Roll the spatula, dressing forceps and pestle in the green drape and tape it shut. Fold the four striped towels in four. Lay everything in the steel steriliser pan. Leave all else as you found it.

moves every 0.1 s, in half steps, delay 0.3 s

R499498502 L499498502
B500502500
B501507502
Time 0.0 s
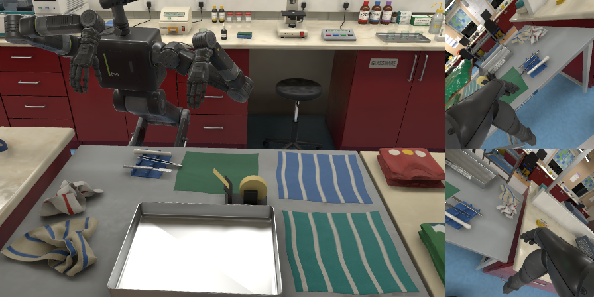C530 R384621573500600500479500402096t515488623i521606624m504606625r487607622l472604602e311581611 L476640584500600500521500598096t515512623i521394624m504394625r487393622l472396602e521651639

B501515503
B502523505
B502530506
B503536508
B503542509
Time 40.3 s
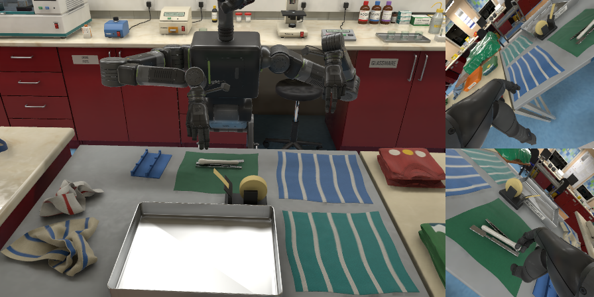C530 R485661537500600501510501400032t515523624i524570625m506571625r490540566l478539560e404611577 L599641575500600500504500600096t515511623i524395625m506395625r490460566l478461560e637648638

R486500508 L445504475498502499500t500498500i500502500m500501500
R485502510500502500500 L445506475497504501500t500489501i499505501m500507500r500500499l500500499
R485502510 L445506475t500500499i500501500m500502500r499500500l500501500
R485502510t500499500m500501500 L445508475499502502500t500498499i500503499m500505500r500500501
R486502508 L443510474t500499499m500505500r500500501
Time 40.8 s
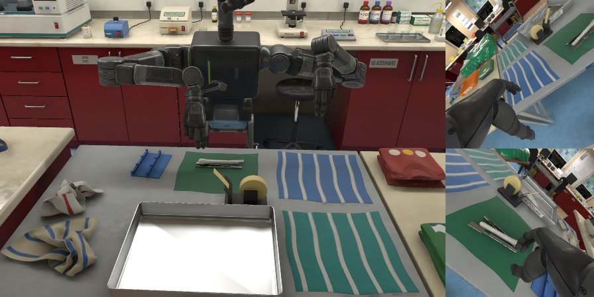C530 R483661538500600501509501400033t515523624i524571625m506571625r490540566l478539560e402611579 L588642569500600501506499600091t515505625i524400626m506398625r490460566l479461560e641633636

R488504509498502499500 L443512474500502500500t500496500i500507500
R489504507 L443512474t500495500i500505500m500505500l500499500
R487504506499502502500 L443512474499502502500t500495500i500505500m500505500
R487502506 L442512473499502502500t500495500i500504500m501505500
R489504507500502500500 L442514473497502501500t500495500i500505500m501505500
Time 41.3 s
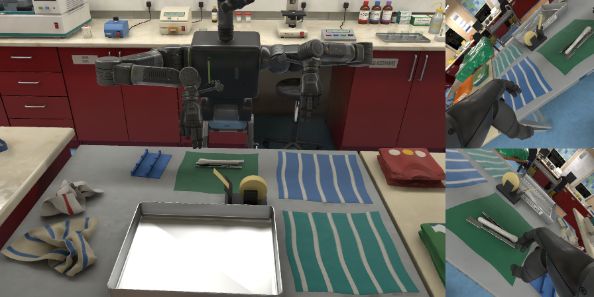C530 R479662540500600500507500400034t515522624i524571625m506572625r490540566l478539560e399612581 L575644562500600501508499600077t515498624i524406625m506407625r490460566l479462560e641608630

R490504506 L442516473497502501500t500495500i500505500m500505500
R490508506 L442516473499504502500t500496500i500505500m500505500e452448435
R488508505500502500500 L442516473t500496500i500505500m500505500e449458432
R490510506 L442518473t500496500i500505500m500505500
R490510506 L441518475498502499500t500496500i500505500m500505500
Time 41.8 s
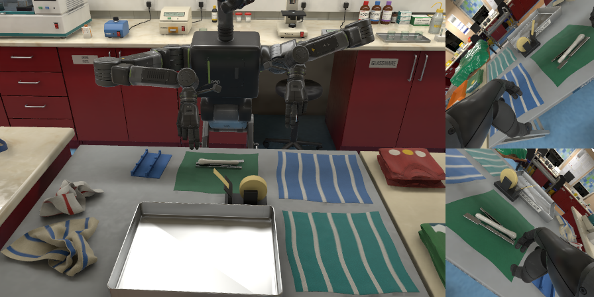C530 R477664541500600500506500400034t515522624i524571625m506572625r490540566l478539560e397612582 L561648555500600500509500600062t515491624i524415625m507414625r490460566l479461560e632585617

R493512505 L437520473498502499500t500496500i500505500m500505500
R494512503 L432522470t500496500e435486428
R496512502500502500500 L428528468499502502500t500496500i500504500m500504500e439512421
R496512502 L427534467t500498500i500502500m500501500e447538416
R499510502 L435536472499502502500t501488498i500507499m500506498r500500498l500500498e453546425
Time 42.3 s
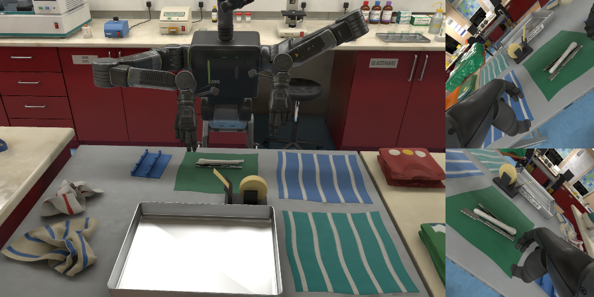C530 R475667542500600500505500400034t515522624i524571625m506572625r490540566l478539560e396614584 L546653548501600500512500599048t515485624i524422625m506422625r490460566l479461560e618576600

R499512502 L448542477t500499500i500502500m500502500r500500499l500501500
R501510503 L465544485t500496500i500503500m500503500
R499510502 L480546491t501487498i499507499m500507499r500500498l501500498
R501508503 L491540495t500497500i500502500m500501500r500500501l501499500
R499506502 L497534501t499505501i500497501m500498501
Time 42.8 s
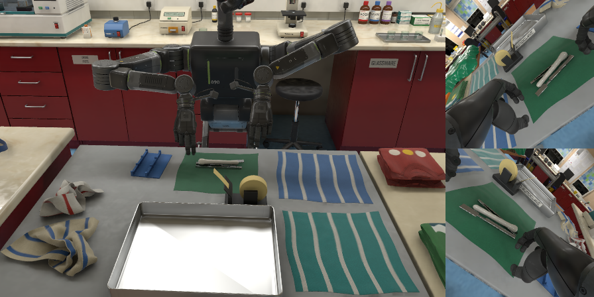C530 R474670542500600500504500400034t515522624i524571625m506572625r490540566l478539560e395616584 L530662540500600500513500599032t516476624i524429625m506428624r490460565l478461559e604582582

R501502503 L501522503
L501510503i500497500
hold
hold
R500498500
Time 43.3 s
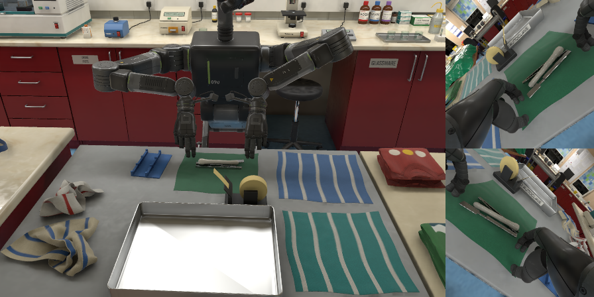C530 R474672542500600500504500400034t515522624i524571625m506572625r490540566l478539560e395617584 L527672539500600500513500599034t515477625i523429626m506429625r490460566l479461559e600587576

hold
hold
R502498501
R503498502 L501496503
hold
hold
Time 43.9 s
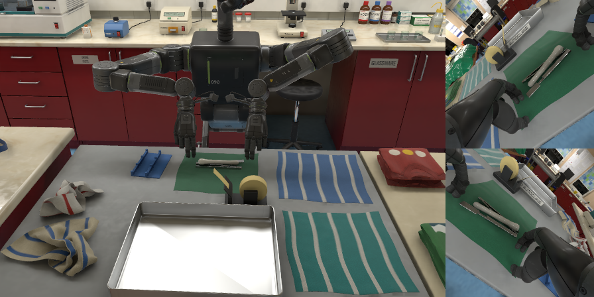C530 R474672542500600500504500400034t515522624i524571625m506572625r490540566l478539560e395617584 L527672539500600500513500599035t515478625i523428625m506429625r490460566l479460560e600587576

hold
R499500502 L502500501500502500500
R499504502 L502502501
R499506502 L502506501
R501506503 L500508500
R501506503 L500506500
R501504503 L502504501
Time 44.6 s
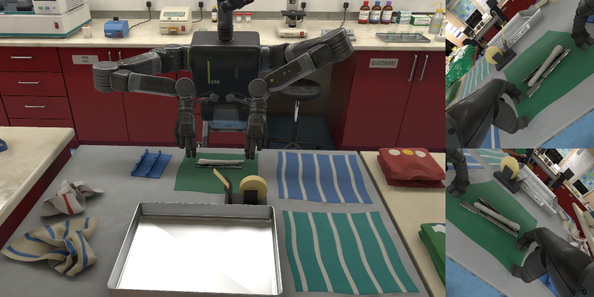C530 R474673542500600500504500400034t515522624i524571625m506572625r490540566l478539560e396617584 L528673539500600500514500599035t515478625i523428625m506429625r490460566l479460560e600587576

L501502503
hold
hold
hold
R499500502
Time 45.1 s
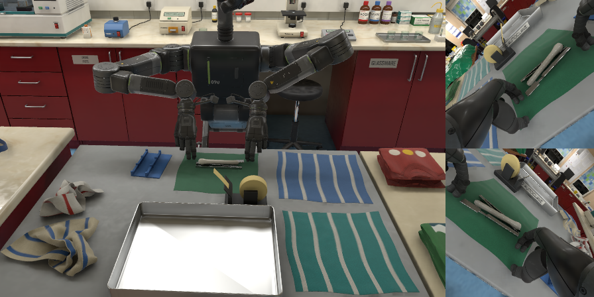C530 R474675542500600500504500400034t515522624i524571625m506572625r490540566l478539560e396618584 L528674538500600500514500599035t515478625i523428625m506429625r490460566l479460560e600588576

R499502502 L502502501
R499504502 L502504501
R501506503 L501504503
L501506503
Ri499500500 Lm500499500
R500504500t501503500i499499500m500499500 L500504500t501496500i500501500m500501500
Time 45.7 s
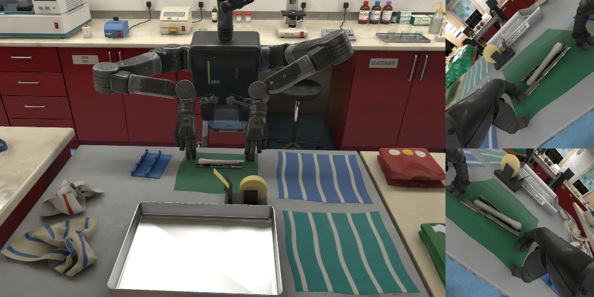C530 R474675542500600500504500400034t515522624i524571625m506572625r490540566l478539560e396618584 L528675539500600500514500599035t515478625i523428625m506429625r490460566l479460560e600588575

Rt501510498i499496499m500495499r500500498l501501498 Lt501492498i500503499m500503499r500500498l500500499
Rt502518496i499492499m500492498r500500497 Lt501487497i500505499m500505498r500500497l500500497
Rt502517496i499491499m500492498l501501497 Lt501488497i500505499m500505498r500500497
Rt502515496i499491499m500492498r500500497 L501502503t501487497i499507499m500506498r500500497l500500497
R499504502t500506499i500494499r500500497l500500498 Lt501487496i499508498m499507498r500500497
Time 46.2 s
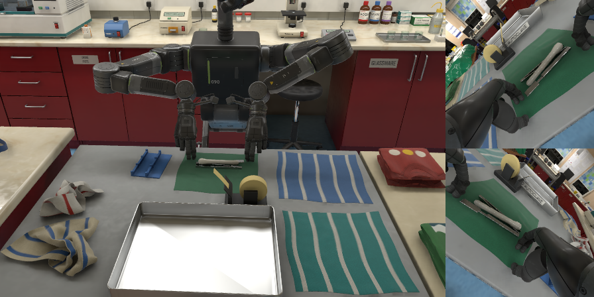C530 R474675542500600500504500400025t515528623i523569624m506569624r490540565l479539559e396619584 L527675538500600500514500599028t515473624i523430625m506430625r490460565l479460559e600589575

Rt500501501m500497500r500500497l500500498 L502502501t501485495i499509498m499509498r500500497l501499498
Rt499496502i501499500m500500501r500500497l500500498 Lt501491497m500506499r500500497l501499498
Rt499494502i500501501l500501498 L500502500t500499501i500503501m500502501l500499498
Rt499494502m500501501r500501498l500501498 Lt499505503i500501501m500499501r500499497l500500498
R499504502t499494502i500502501m500501501 Lt499506503i500500501m500499501l500500498
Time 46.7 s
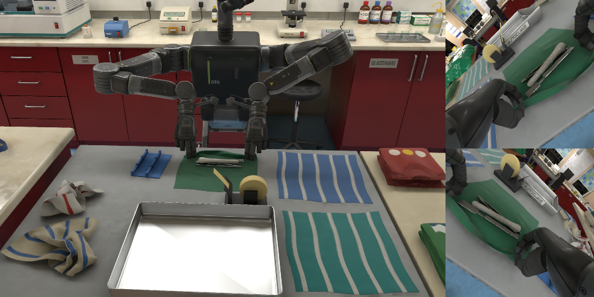C530 R474675541500600500504500400001t517543620i523559623m506559622r490540560l479540555e396619584 L527675538500600500514500599000t517453618i523440623m506441622r490460560l479460555e600589575

Ri501502501m500502501r499502500 Lt499506503m500499502l500499498
R499506502t500496501r499501501l500500501 L501504503t500505502i501498501l500499499
R499506502500500500500t500494502i501503501m500502501r500500502 L502504501t500507502i501497501m500498501r500501502l500500502
R500504500t499492502i500505501m500503501r500499506l501497503 Lt500509502i501495502m501495501r500501506l500501503
Rm500504501r500499506l501498504 Lt499510502i501494502m501494502l501502506
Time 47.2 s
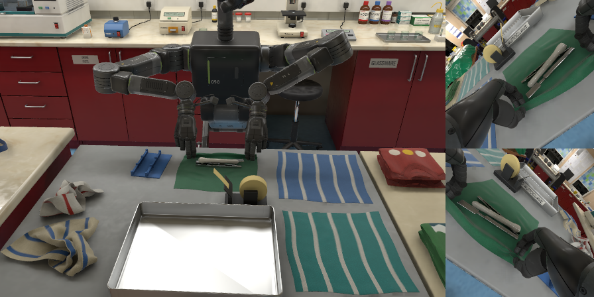C530 R474675541500600500504500400008t516538622i523560624m506561624r490542558l478541553e396619584 L527675538500600500514501599004t516460622i523441624m506441624r490459557l478459551e600589575

Rt499492502i500504501 Lt499510502i501494502m500495502l500502505
Rt500492502m500503501r500500502l500500502 L501504503t499509501i501494501m500496501r500500502l500501504
Rt500497501m500501500l500500502 Lt499506501i501496501m500498501r500500502
Rt500503500i500499500m500498500l500501501 L499504502t499505501
R499504502t501508498i500496499m500495499r500500497l501501498 Lt500498500i500499500m500501500r500499502
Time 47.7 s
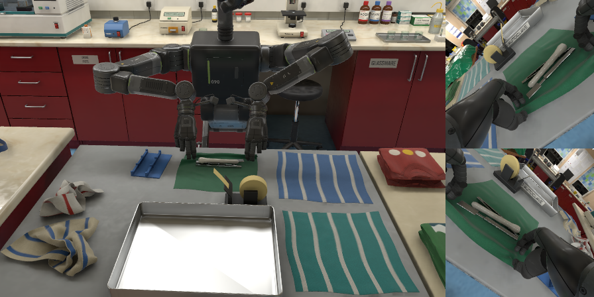C530 R474675541501600499504499400016t515534623i523564625m506564625r490541565l479539558e396619584 L528675538500600499514501599015t515468624i523438625m506437625r491460563l479461558e600589575

Rt501511497i499495499m500494498 L499502502t501491498i499503499m500503499r499499499l501500499
R499502502t501508498r500500497l501500497 Lt502486497i499506499m500506498r500500497l501500497
Rt500501500i500499500m500499500r500500497l500500498 Lt502487496r500500497
R500502504t500502500i500498500m500498500l500500498 L501502503t501485495i499507498m499507497r500500497l501500497
R499502502r500500497l500500498 Lt501489496i499506498m499506498r500500497
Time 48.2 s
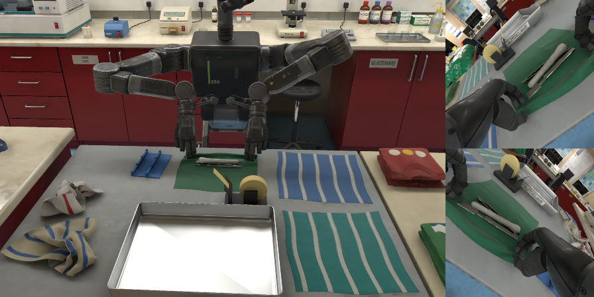C530 R474675541501600500504500400001t516543621i523559624m506559623r490541562l479540556e396619584 L527675537500600500514500599009t516463622i523440624m506439624r490460564l479461558e599589575

R499504502t500501500i500499500l500501498 Lt500495498i500504499m500503499l500499498
Rt500498501m500500501r500501497l500501498 L502502501t500498500i500503500m500502500r500500497l500500498
Rt499496502i501501501m500501501 L500504500t499501501i500502500m500500501l500500498
R499504502t499495502i501502501r500501500 L499504502t499503502i500501500m500499501r500499498l500499498
Rr500500502l500500502 Lt499503502i500500501
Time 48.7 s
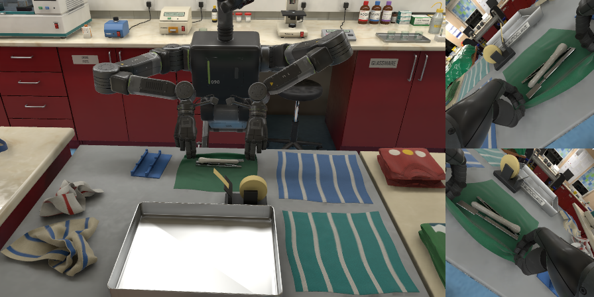C530 R474675541501600499504499400000t516544621i523558624m506557623r490540559l479540553e396619584 L527675537500600500514500599000t517456620i523443624m506444623r490460560l479460554e600589575

Rm500501501r500500503 Lt500503502i500499501r499498500l500499500
Rt499495501i500502501 Lt500503501i500498501m500499501
Rt499494502m500501501r500500502l501499502 L501504503t500504501m500499501r500500502l501501503
R500506500i500503501r500499506l501499505 Lt499506501i501498501r500502508l501502507
R500504500t500501500i500501500m500499500r500499504 L500504500t499506502i501497502m501499501
Rt501507498i500497499m500496499r499500500l500501500 Lt499506502l500500504
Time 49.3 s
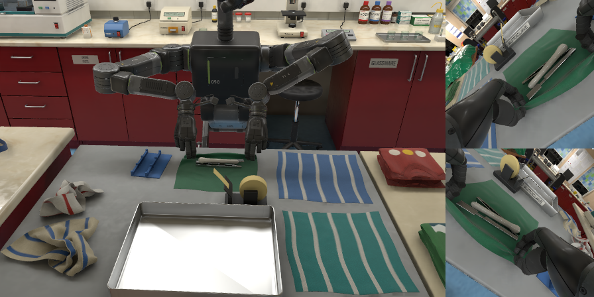C530 R474675541501600499504499400001t516541622i523558624m506558624r490541560l478541554e396619584 L527675537500600499514501599001t516459623i523444624m506443624r490458558l479459552e599589575

Rt501510497i500495499m500495498r500500497l500500497
R500504500t502515494i499493498m499493497r500500497 L501504503t500499500i500499500m500501500
Rt502515493i499492497m499493496r500500497l500500498 L501504503t501492498i500503499m499504499r500499499l500500499
Rt502513494m500494497r500500497l501501498 Lt501487495i499506498m499507497r500500497l500500497
Rt501511495i499494498m500496498l501501498 L500502500t501488496l501500497
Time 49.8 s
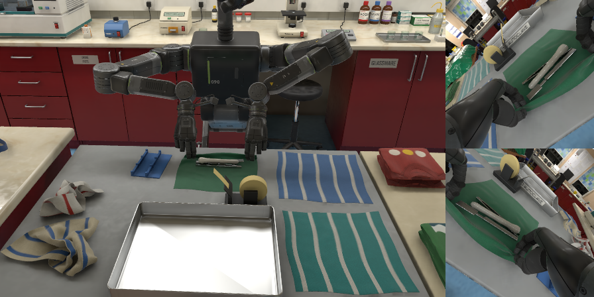C530 R474675540500600499504499400000t516544622i523557624m506555624r490540563l479540557e396619583 L527675537500600500514500599004t515463624i523445625m507442625r490460566l479461559e599589575

R500504500t503520490i498490496m500491496r500501497l500501498 Lt502482492i498509497m500508496r500500497
Rt504526485i497486494m499488493l500500498 L500502500t504471485i497514494m499513493r500500497l501499498
Rt504527485l500500498 Lt504469483i497516493m499514493l500500498
Ri497486494m498487493r500501498l500501498 Lr500500497l500500498
Ri497486494 Lt504469483l500500498
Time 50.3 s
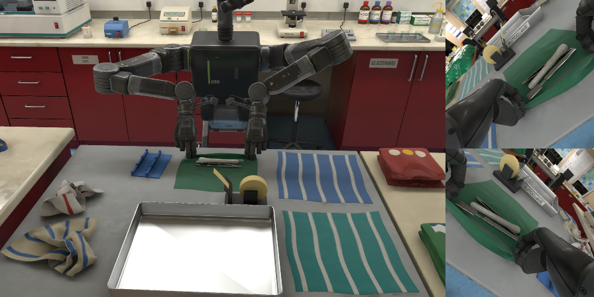C530 R474675540501600499504499400000t516546621i524556624m506553623r490541559l479541553e396619583 L527675537500600500514500599000t515458623i523447624m506446624r490460563l479461557e599589575

Ri497488495r499501499 L499504502r500499497l500499498
Rt504512493m501497499r499501499 Ll500499498
R499498502t500481510i501506504m502511508r500498510l501497509 L499498502m501508495r500499498l500499498
Rt501483509i501503503m502509507 Lr500499499
Rt500486508i501501502m502506506 Lt502469483r500499499l500499499
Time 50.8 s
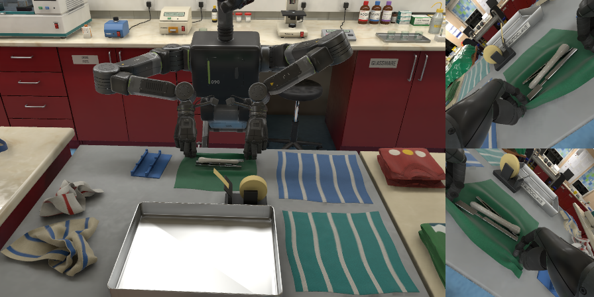C530 R474676540500600500504499400000t514561615i523551622m504543618r490542556l478542551e396619583 L527675536500600500514500599000t518456622i528448624m504454621r490460558l479460553e599589575

Ri500498501m501504505l500500502 Li491516493r500499499
Rt499488506i499497501m501503505 Lr499499499
Rt498489505i499496500 Lt501469482m498510494r499498499
Rt499492504m501505503
Rt500504498i496490496m500499499r500500498l500501498 Lm498511494
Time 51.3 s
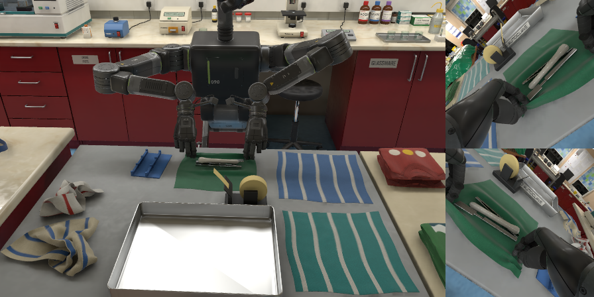C530 R474675540500600499504499400000t517558619i525552625m505543621r490540566l479539560e396619584 L527675536500600500514500599000t519455623i529447625m506452622r490458556l478458551e599589575

Rt502517489i494484492m499492494r500500497l501500497
Rt503526484i492478490m498488492r500500497l501500497
Rr500500497l501500497
Rt504524486r500500497
R501504503t504525485m499491494r500500497l500500498 Lt501469482
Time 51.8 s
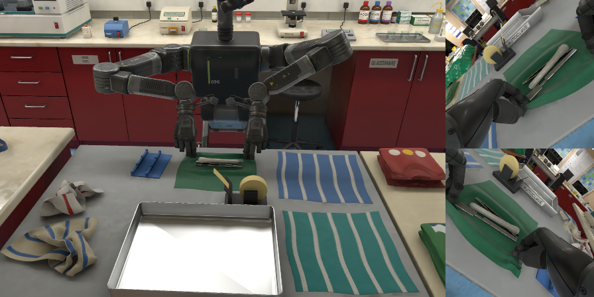C530 R474675540501600499504499400000t516557620i524551626m505541621r490540564l479539558e396619583 L527675536500600500514500599000t519455623i529448625m506452622r490457556l478458551e599588575

Rr500500497l500500498
Rl500500498
Rr500501498l500501498
Rr500501498
Rl500501499
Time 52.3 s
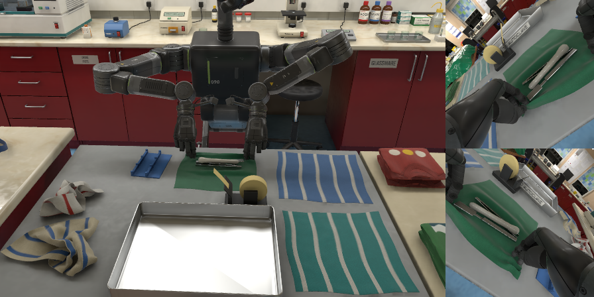C530 R474675540500600499504499400000t515557621i525550626m505539621r490540559l479539554e396619583 L527675536500600500514500599000t519455623i529448625m506452622r490457556l478458551e599588575

Rr499501499l500501499
Rl500501499
Rr500501499l500501499
Rr500502499
Lm499511493
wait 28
R501500505t504524485m499491494
R501496505t503515492i495486494m500496498r500499502l500499501
R503488506t501494500i499500499m501508502r500498506l501498506
R503482506t500488504i499499500m501509504r500499506l500499505
R502476508t499481504i499505500m501514504r500499504l500499504
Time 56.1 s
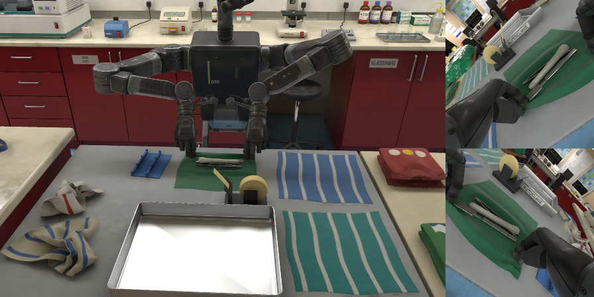C530 R474675540500600499504499400000t515557620i525550626m505540621r490543556l478542551e396619583 L527675536500600500514500599000t519454623i529448625m505452622r490457556l478458551e599588575

R503474511497500501500t499484505i499501500m501512505r500500502
R502474513t499479504i500507499m501515504r500500502l500500502
R504478514497500501500t498483505i500503501m501513506r500500502l501500502
R504482514497500501500t498477504i500509501m500517506r500500502
R504484514t498480505i501506502m500515508
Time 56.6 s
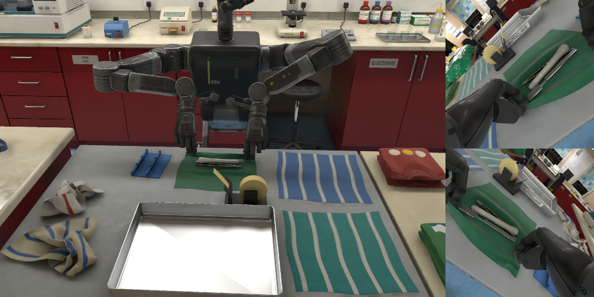C530 R475671541500600499504499400000t516555619i525552625m505542620r490541563l478540557e396617583 L527675536500600500514500599000t519454623i529448625m505452622r490457556l478458551e599588575

R503488511498500499500t498475505i502511502m500521508r500499501l500499501
R500492507498500499500t496478503i500511501m500520505r500499501
R500496504t499488501i499509500l500500501
hold
Ri499501499
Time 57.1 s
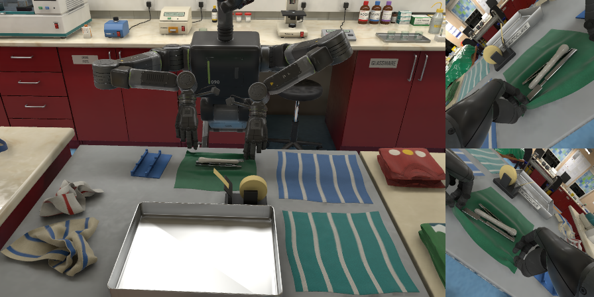C530 R475667544500600497504497400006t515537622i526560627m505557625r490541565l479539559e396615584 L527675536500600500514500599000t519454623i529448625m505452622r490457556l478458551e599588575

Rt501500501
Rm501500500
Rt501500501i499502500
Rt500492502i499511502m501506501r500499505l501499501
Rt500478502i499524502m500518502r499502527l501497513
Rt500469499i498528499m499528501r496528551l499509537
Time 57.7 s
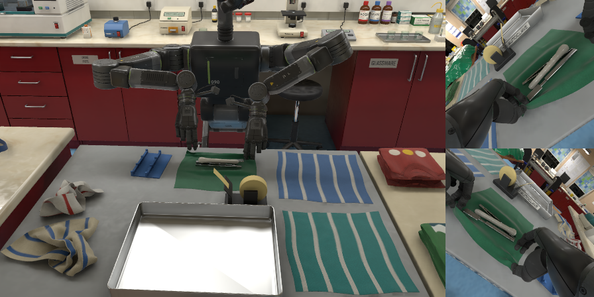C530 R475667545500600497504497400028t514525624i524568626m506568626r490540566l478539560e396615584 L527675536500600500514500599000t519454623i529448625m505452622r490457556l478458551e599588575

Rt501472497i498525496m498529498r497560547l493542546
Rm498520497r499557525l492562527
Ri499507498r501538503l495550505
Rr501516498l499526493
Rl500510496
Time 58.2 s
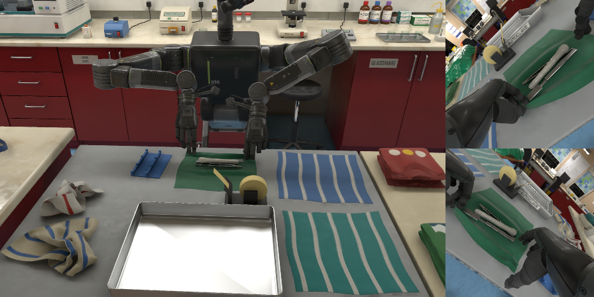C530 R475667545500600497504497400094t515492624i522602625m505600626r487581623l475563608e396615584 L527675536500600500514500599000t519454623i529448625m505452622r490457556l478458551e599588575

Rm500501500
hold
Rl500501499
hold
hold
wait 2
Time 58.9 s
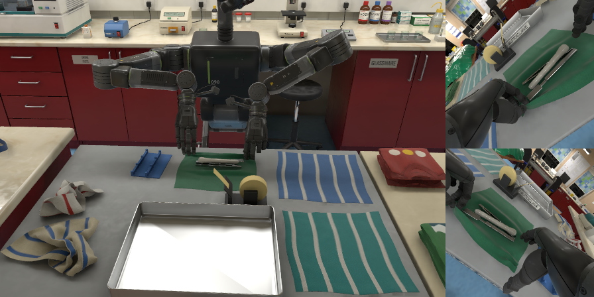C530 R475667545500600497504497400096t515488623i521606624m504606625r488606621l472604603e396615584 L527675536500600500514500599000t519454623i529448625m505452622r490457556l478458551e599588575

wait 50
Rt500501500i500499500m500499500r500499500l500499501
hold
hold
hold
hold
hold
hold
hold
Rt500501501i500499501m500498500r500499500l500499501
hold
Rt500504501i500496501m500499500r500496500l500497501
R501498503t500509502i500494501m500499500
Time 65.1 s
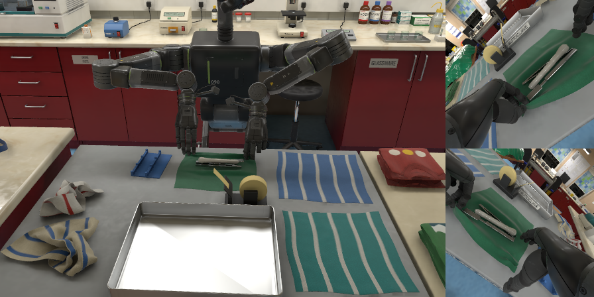C530 R475667545500600497504497400096t515489623i521605624m504605625r488605621l472603603e396615584 L527675536500600500514500599000t519454623i529448625m505452622r490457556l478458551e599588575

Rt500504500i500498500m500497500l500498501
R501498503497502501500t500502500i500497500m500494500r500496500
Rt500503499i500495500r500495500l500499501
R501500503t500503500m500494500r500495500
R501500503t500505500i500496500m500495500r499495500l500497501
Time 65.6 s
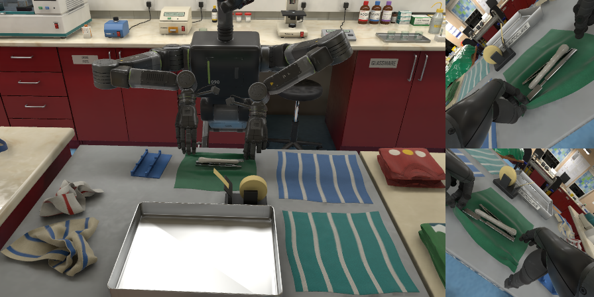C530 R475667545500600497504497400090t515496625i521599626m504603625r488601621l472598606e396615584 L527675536500600500514500599000t519454623i529448625m505452622r490457556l478458551e599588575

Ri500497500m500495500r499496500
R501500503t500512501i500495501r500495500l500496502
Rt500502500i500499500m500498500r500498500
R501500503t500504500i500497500m500495501r500494500l500495502
R501500503m500495500
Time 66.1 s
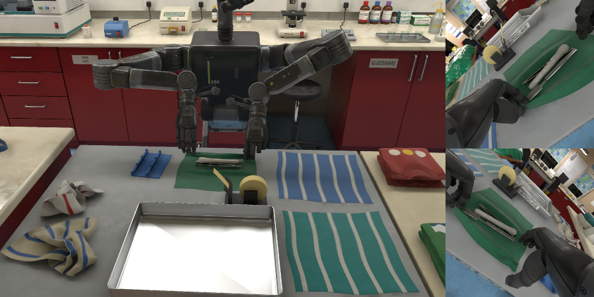C530 R475667545500600496503496400078t515501624i521593626m504594625r487594621l472594607e396615584 L527675536500600500514500599000t519454623i529448625m505452622r490457556l478458551e599588575

Rt500503500i500497500m500495500r500495500l500495501
R501502503500502500500t500503500i500497500m500495500r500496500
Rt500503500i500492500m500495500r500495500l500497500
R500502504t500503500i500497500m500495500r500495500l500497499
R500502504498500499500t500504500i500497500m500495500r500495500l500497500
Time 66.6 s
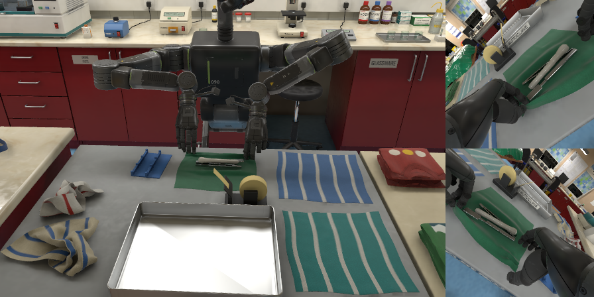C530 R475668545500600496503496400066t515507625i521589626m504588625r487586621l472588610e396615583 L527675536500600500514500599000t519454623i529448625m505452622r490457556l478458551e599588575

Ri500496500m500495500r500496500l500496500
R501504503t500504500i500492500m500495500r500495500l500495500
R501508503t500504500i500496500m500495500r500496500
R501514503t500504500i500494500m500495500r500495500l500496500
R501522503t500504500r500497500l500497500
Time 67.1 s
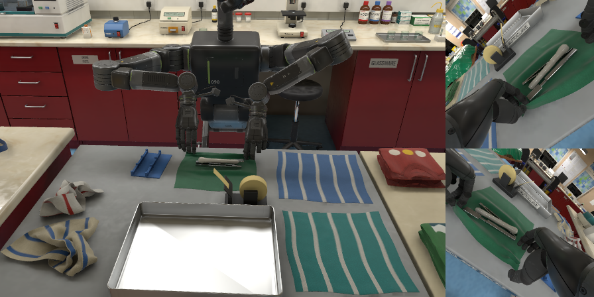C530 R475668546500600495502495400054t515512625i521582626m504580625r487579621l472582609e396616583 L527675536500600500514500599000t519454623i529448625m505452622r490457556l478458551e599588575

R501524503t500504500i500495500m500497500r500497500l500497500
R501520503t500505500l500498500
R501512503t500505499i500496499
Rt500510498i500494498m500497499
Rt500501500i500501500m499500500
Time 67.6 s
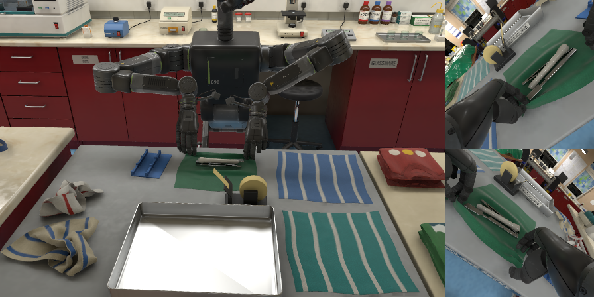C530 R475673546500600495502495400040t515518625i521573626m504573625r487573621l472576609e396618583 L527675536500600500514500599000t519454623i529448625m505452622r490457556l478458551e599588575

Rm500501500
hold
hold
Rt499498500
R499502502t499498500
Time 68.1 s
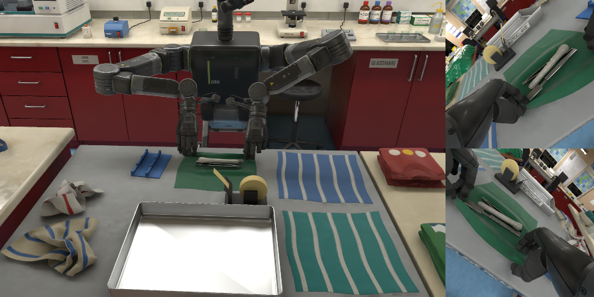C530 R475675546500600495502495400032t515524624i521571625m504571625r487572621l472575609e396620583 L527675536500600500514500599000t519454623i529448625m505452622r490457556l478458551e599588575

Rt499498500
hold
R499504502
Rt499498501
Rt500500501i500498500m500498500r500499500l500498500
R500504500t500504500i500497500m500499500
R500504500499500502500t501510498i500494499m500497499r500497500l500497500
Rt501517496i500491498m500495499
R498502499r500494500l500494500
Rt501512496i500493498m500496499r500494500l500493500
R500498500t501509497i500494498m500496499r500494500l501494500
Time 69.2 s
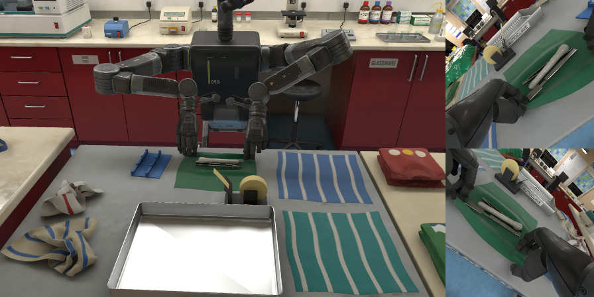C530 R476675546501600495503495400030t515525624i521568625m504570625r487571621l472572609e396620583 L527675536500600500514500599000t519454623i529448625m505452622r490457556l478458551e599589575

R501500498i500495499m500496499r500496500l501496500
R501502498t500503500m500497500r500497500
R500504500t500500501r500497500l500498500
R501504503t499497502i500500501m500499501l500497500
R501506503t499495502i500501501r500497500l500497500
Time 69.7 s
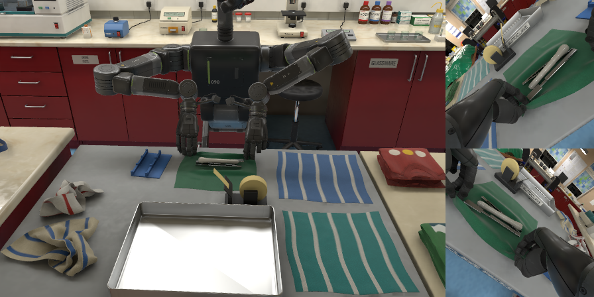C530 R475675545500600495502495400001t517544619i521557622m504563623r487562621l473564609e396620583 L527675536500600500514500599000t519454623i529448625m505452622r490457556l478458551e599588575

Rt499494502i500502501
Rt499494502i500503501m500501501r500498500l500498500
R500504504t499493503i500503502
Rt499493503i500504502r500501500l500501500
R499506502t499491503i501504502m500500501r500504500l500505500
R499506502t500496502i500502501m500500501r500499500l500499500
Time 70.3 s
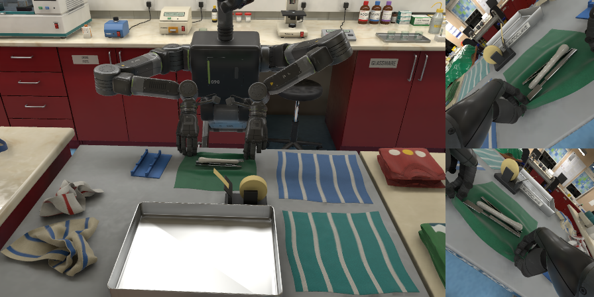C530 R476675545500600494502494400002t516542621i521556623m504561624r487558621l473560609e396620583 L527675536500600500514500599000t519454623i529448625m505452622r490457556l478458551e599588575

R499504502t500502500i500499500m500499500
R499504502t501509497i500495498m500497499
Rt501512496i500493498m500496499r500498500
R500502500t501510496i500494498l500499500
R500502500i500495498m500498499
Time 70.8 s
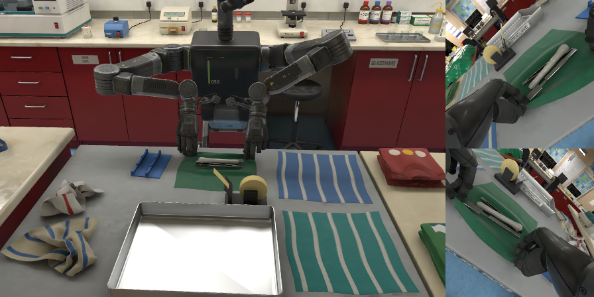C530 R476675545500600494503494400004t516540622i521558625m504561625r487558622l472560609e396620583 L527675536500600500514500599000t519454623i529448625m505452622r490457556l478458551e599589575

Rt502508497i499494498m500498499r500499500l500498500
hold
R500504500r500499500
Rt502508497i500493498m500499500r500499500
hold
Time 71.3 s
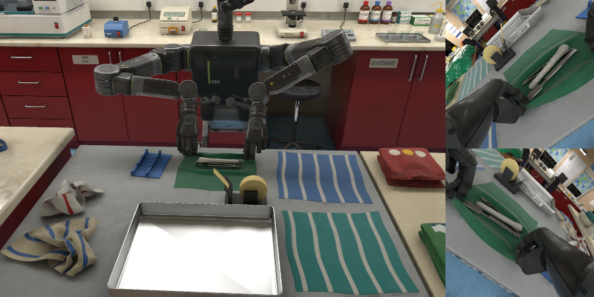C530 R476675544500600494503494400000t515547620i521555624m504556623r487555622l472557609e396620583 L527675536500600500514500599000t519454623i529448625m505452622r490457556l478458551e599588575

Rm500498500r500499500l500499500
R499504502r500499500
Rt502509497
Ri499493498r500499500
Rt502510496m500498500l500499500
Rr500499500
R499504502i500492497r500499500l500499500
Rm500498499r500499500
R499502502t503511496 L502498501
R500500500 L502496501
R498496499l500499500 L500494500
R499492497502502501500i499491497m500498499r500499500 L500490500
R499486495 L498486499
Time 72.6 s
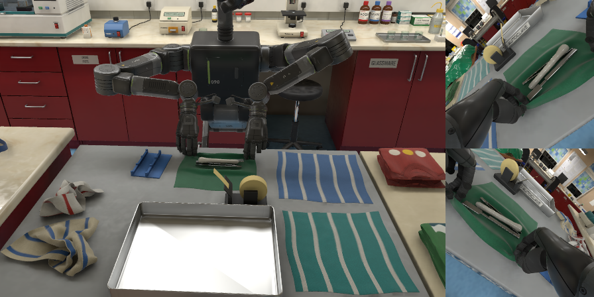C530 R476675544500600494503494400000t514547621i521554624m504554624r487552622l472554609e396620583 L527675536500600500514500599000t519454623i529448625m505452622r490457556l478458551e599588575

R501482494503500499500m500497499 L500486500i490517492
R500480493t502511495r500499500l501499500 L500486500
R499482495i499490496 L501486498
R498486496 L499488497
R499490497502500501500 L500492500
